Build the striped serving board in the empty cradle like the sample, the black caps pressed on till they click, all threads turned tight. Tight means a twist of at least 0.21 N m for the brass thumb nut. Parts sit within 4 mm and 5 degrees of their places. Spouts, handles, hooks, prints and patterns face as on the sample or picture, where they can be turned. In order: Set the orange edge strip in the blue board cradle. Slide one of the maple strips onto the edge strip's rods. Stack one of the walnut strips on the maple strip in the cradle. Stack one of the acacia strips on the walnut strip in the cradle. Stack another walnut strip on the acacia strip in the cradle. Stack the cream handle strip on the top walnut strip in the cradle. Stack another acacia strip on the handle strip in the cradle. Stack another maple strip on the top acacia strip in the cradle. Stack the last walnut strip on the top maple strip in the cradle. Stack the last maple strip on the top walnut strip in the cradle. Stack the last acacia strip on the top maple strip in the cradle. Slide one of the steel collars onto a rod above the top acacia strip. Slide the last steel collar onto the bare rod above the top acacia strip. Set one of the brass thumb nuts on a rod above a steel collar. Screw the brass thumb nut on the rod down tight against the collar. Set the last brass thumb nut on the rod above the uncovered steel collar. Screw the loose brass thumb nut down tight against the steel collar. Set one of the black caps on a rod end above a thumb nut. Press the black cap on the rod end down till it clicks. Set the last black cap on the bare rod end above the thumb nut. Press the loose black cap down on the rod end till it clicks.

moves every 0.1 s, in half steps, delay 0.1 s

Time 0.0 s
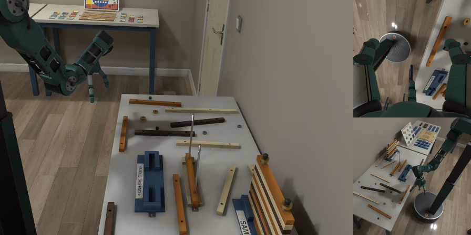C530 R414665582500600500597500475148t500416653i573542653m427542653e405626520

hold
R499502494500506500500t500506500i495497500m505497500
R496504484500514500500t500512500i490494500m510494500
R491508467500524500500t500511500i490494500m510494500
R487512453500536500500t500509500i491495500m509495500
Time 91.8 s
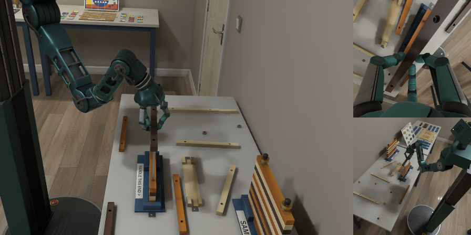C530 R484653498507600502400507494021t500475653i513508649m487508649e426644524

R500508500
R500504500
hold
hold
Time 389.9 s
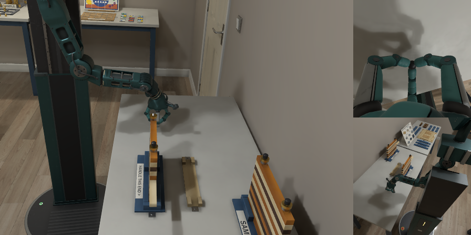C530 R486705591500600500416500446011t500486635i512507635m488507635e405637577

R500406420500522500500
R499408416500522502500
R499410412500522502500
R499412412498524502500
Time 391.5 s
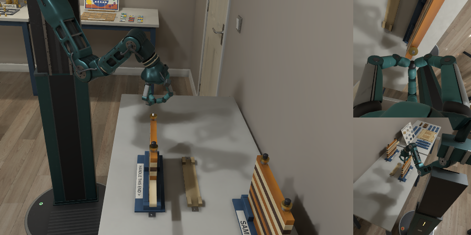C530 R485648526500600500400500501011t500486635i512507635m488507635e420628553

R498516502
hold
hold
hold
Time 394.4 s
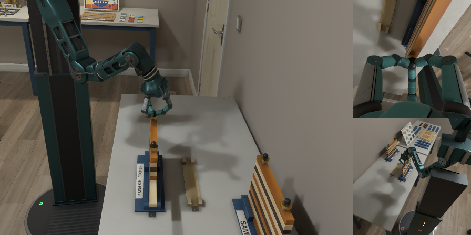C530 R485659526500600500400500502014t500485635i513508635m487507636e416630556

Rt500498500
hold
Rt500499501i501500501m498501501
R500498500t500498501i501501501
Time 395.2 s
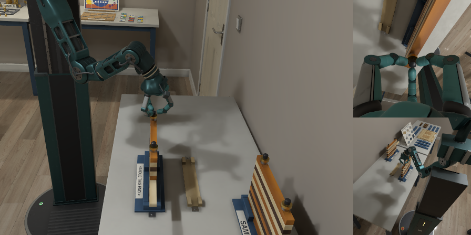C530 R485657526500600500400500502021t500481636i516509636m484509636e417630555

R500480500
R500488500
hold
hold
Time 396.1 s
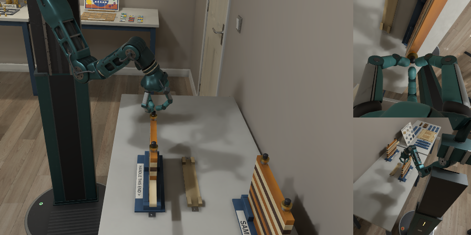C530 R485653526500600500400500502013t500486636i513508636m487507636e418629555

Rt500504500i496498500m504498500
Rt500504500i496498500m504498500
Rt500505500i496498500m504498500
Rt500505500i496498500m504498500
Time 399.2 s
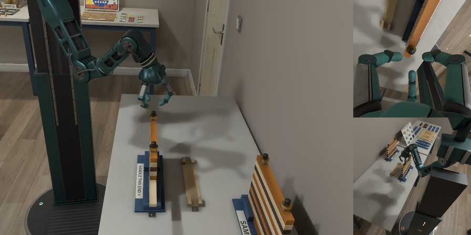C530 R482647529500600500400500501053t500466644i531518644m470518644e419629555

R440484558
R443490556
R452492545
R467496532
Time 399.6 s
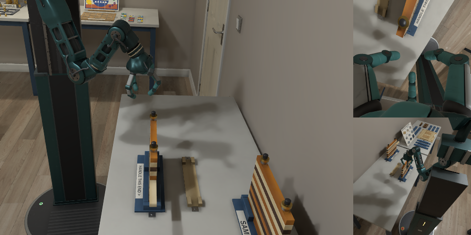C530 R470643541501600500400501502060t500462644i533519644m467519645e412633561

R478498520
R489500509
R498500502
hold
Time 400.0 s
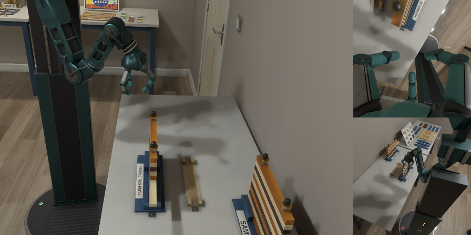C530 R465643545500600500400500502060t500462644i533519644m467519645e409635563

hold
hold
hold
hold
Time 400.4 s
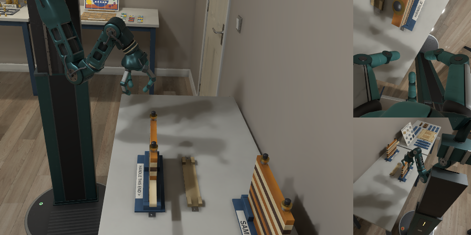C530 R465643545500600500400500502060t500462644i533519644m467519645e409635563

hold
hold
hold
hold
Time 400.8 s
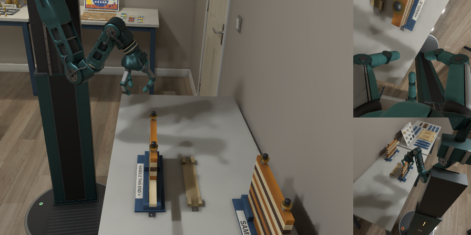C530 R466643545500600500400500502060t500462644i533519644m467519645e409635563

done
